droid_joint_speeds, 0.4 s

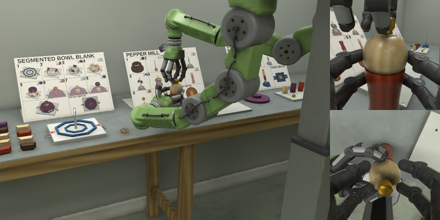R joints -26 48 42 14 47 -130 152, 619 68 191, 0 0 -100, 21 -98 0, 35, tips 18 -26 146, 18 26 147, -18 24 146, -18 -24 147. L joints 13 6 32 37 131 -100 15, 601 66 128, 37 -92 14, -93 -38 0, 49, tips 18 32 146, 18 -33 146, -18 -29 146, -18 29 146. Torso joints 710. Base. Camera -634 949 603, 78 -52 -34, -55 -83 2

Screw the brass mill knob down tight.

[-0.05, -0.02, -0.12, 0.22, 0.10, -0.16, -1.36, 0.74, 0.000, 0.002, 0.000, 0.000, -0.002, 0.000, 0.000, 0.000, 0.000, 0.000, 0.000, 0.000, 0.00, 0.00, 0.00, 0.00, 0.00, 0.00, 0.00, 0.73, 0.000, 0.000, 0.000, 0.000, 0.000, 0.000, 0.000, 0.000, 0.000, 0.000, -0.002, 0.000, 0.000, 0.000, 0.000, 0.000]
